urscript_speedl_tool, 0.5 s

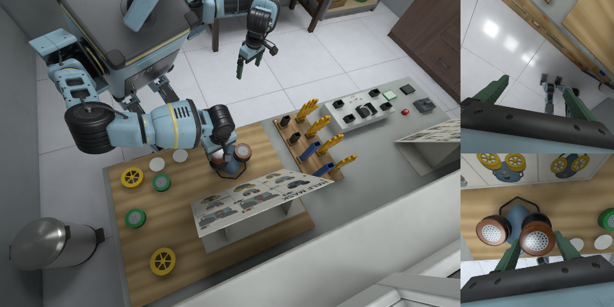R 12 701 338, 0 100 0, -86 0 -52, 67. L 132 647 721, -1 100 0, -70 -1 -72, 110. Base. Camera 839, 7 90 43, 100 -8 0

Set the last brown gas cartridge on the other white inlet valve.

speedl(in_tool([0.009, -0.002, 0.054, 0.00, 0.00, 0.00]), a=5) # right
rq_move(122) # right
speedl(in_tool([0.000, 0.000, 0.000, 0.00, 0.00, 0.00]), a=5) # left
rq_move(0) # left
set_base([0.000, 0.000, 0.000])
